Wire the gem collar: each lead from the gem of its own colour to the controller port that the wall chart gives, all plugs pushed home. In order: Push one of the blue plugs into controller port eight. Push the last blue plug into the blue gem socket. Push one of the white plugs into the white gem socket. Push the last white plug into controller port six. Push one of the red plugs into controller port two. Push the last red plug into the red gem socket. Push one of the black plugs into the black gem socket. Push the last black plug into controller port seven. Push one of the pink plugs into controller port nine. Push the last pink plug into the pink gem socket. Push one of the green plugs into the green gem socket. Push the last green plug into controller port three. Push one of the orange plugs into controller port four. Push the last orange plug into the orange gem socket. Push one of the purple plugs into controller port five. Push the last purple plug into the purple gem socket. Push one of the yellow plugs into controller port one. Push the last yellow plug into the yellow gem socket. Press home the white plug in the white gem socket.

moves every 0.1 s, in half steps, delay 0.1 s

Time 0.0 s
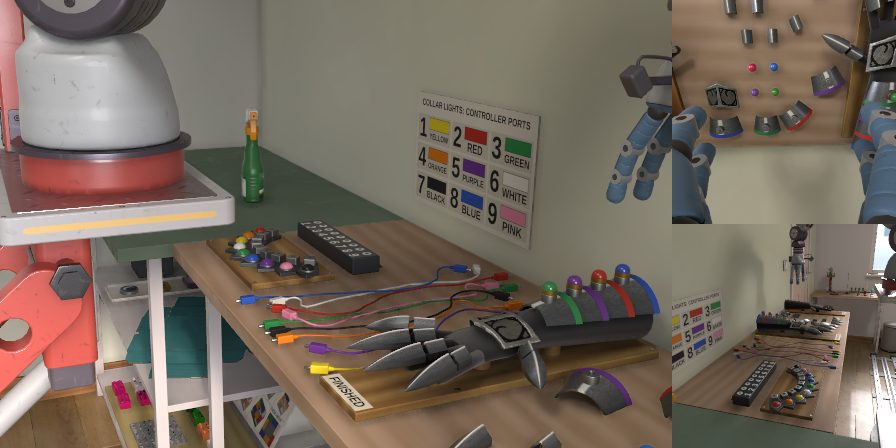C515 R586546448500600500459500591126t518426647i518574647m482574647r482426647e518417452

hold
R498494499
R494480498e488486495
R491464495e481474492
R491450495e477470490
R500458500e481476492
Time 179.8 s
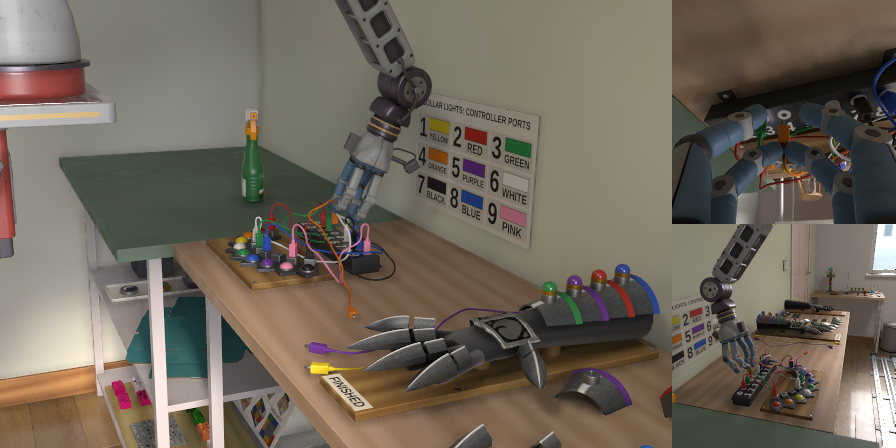C515 R504593620461592495516502401027t518479647i518521647m482507644r482491645e481464584

R500510500
R500510500
R500510500
R500512500
R498516499
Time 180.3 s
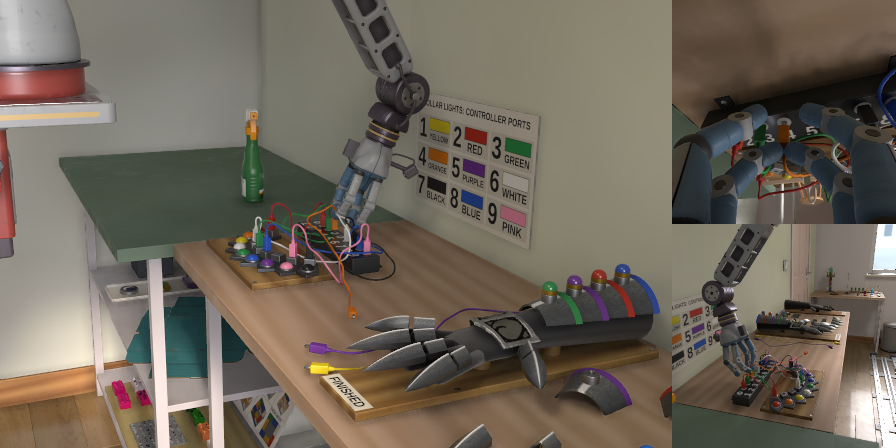C515 R504596620461592495516502401027t518479647i518521647m482508644r482491645e481466584

R496520499
R496520499
R494520498
R494520498
R494520498
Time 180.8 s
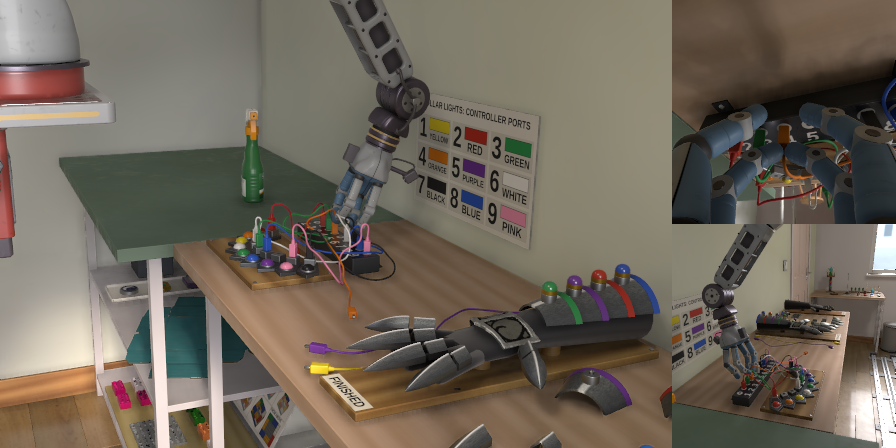C515 R504598620460592496516502401027t518479647i518521647m482508643r482491643e481468584

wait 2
R496510499t500505500i500496500m500507504r500494504
R498504499t500504499i500495498m500503502r500498502
Rt500508497i500488496m500496499r500505499
R498498499500500497500t500502500i500498500m500507502r500494501
R506480500501498496500t500500501m500509503r500492502
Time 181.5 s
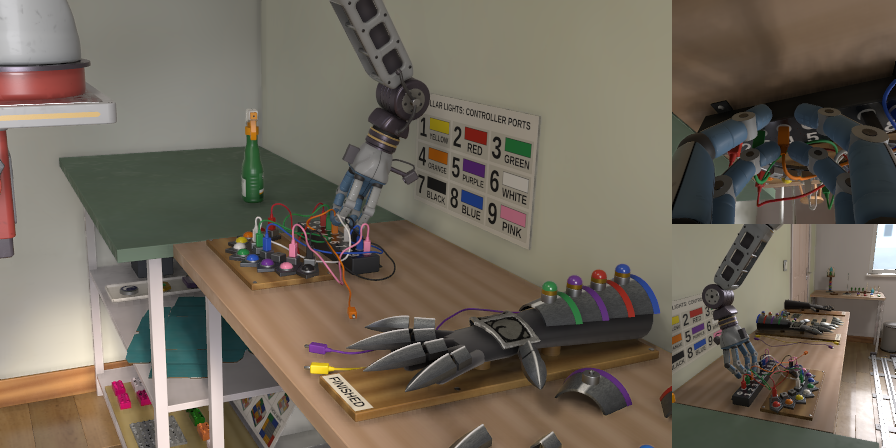C515 R504598620460592495516502401012t518485645i518513645m482510645r482489645e481467585

R511460499504492495500r500492502
R514444499507472495500m500503501r500497501
R511440496510450495500m500499499r500501500
R506444490511438496500
R501452480508436499500
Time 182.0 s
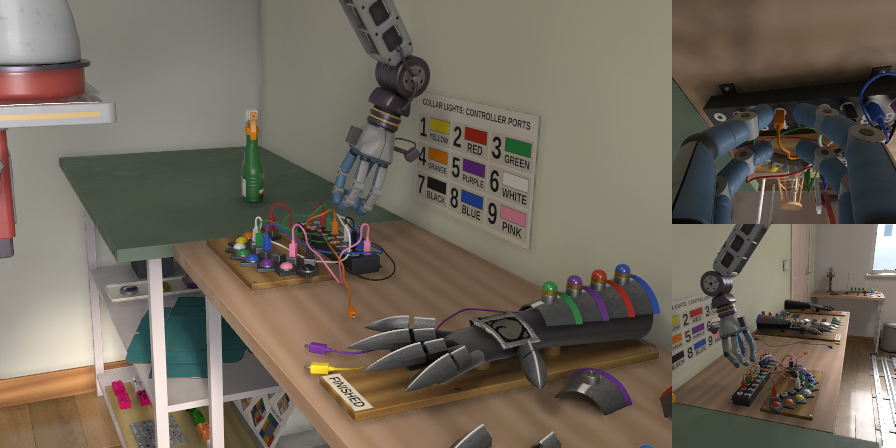C515 R507586619466594492540507409016t518484647i518516646m482517647r482483647e479455584

R499462473506434502500
R495472469505434504500
R493480465503434505500
R492486464502434510500
R493492462501436511500
